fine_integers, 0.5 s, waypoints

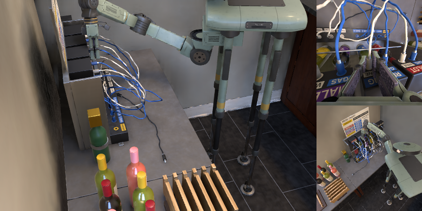R 735 275 1123, -6 31 -95, -36 88 31, 14. Base. Camera 267 1637 1924, 10 -78 -62, -99 -10 -3
73471,27455,112280,5837,-30459,-4960,1381,0,0,0

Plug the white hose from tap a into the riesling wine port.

73465,27453,112281,5838,-30457,-4957,2702,-1,-3,0
